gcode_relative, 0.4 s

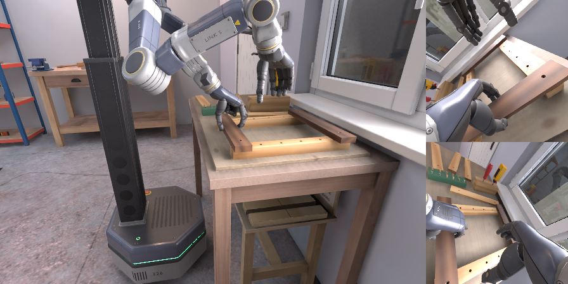R 413 -421 941, 0 0 -100, 71 71 0, 89, tips 15 -6 124, 21 99 125, 4 99 125, -13 98 122, -28 99 105. L 328 -326 822, 1 2 -100, -100 1 -1, 44, tips 15 -16 125, 23 -75 126, 6 -75 125, -10 -43 56, -22 -42 51. Base. Camera 167 -1022 1065, 13 91 -39, 99 -15 -2

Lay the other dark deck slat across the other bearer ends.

T1 G91 G1 X0.0 Y0.0 Z0.0 A0.0 B0.0 C0.0 S79.1
T1 M100 (thumb) 0.1 2.3 0.3
T1 M100 (index) -0.1 -3.1 -0.1
T1 M100 (middle) 0.1 0.3 0.0
T1 M100 (little) -0.1 0.1 -0.3
T2 G91 G1 X-0.7 Y-0.2 Z-1.0 A0.0 B0.0 C0.0 S58.4
T2 M100 (thumb) -0.9 9.6 0.2
T2 M100 (index) 0.3 -10.7 0.2
T2 M100 (middle) 0.0 -10.7 0.3
T2 M100 (ring) 0.1 1.3 2.2
